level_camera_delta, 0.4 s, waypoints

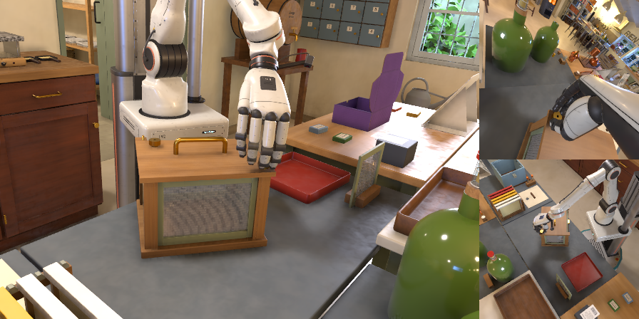R 91 332 833, -2 100 1, 8 1 -100, 17, tips 23 47 176, 31 84 178, 6 87 178, -18 80 173, -39 84 155. Base. Camera 1282, 3 38 92, 100 -8 0

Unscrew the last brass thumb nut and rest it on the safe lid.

R496501502500461499485t498515496i499490497m500496498r500501500l500500500 B500500500
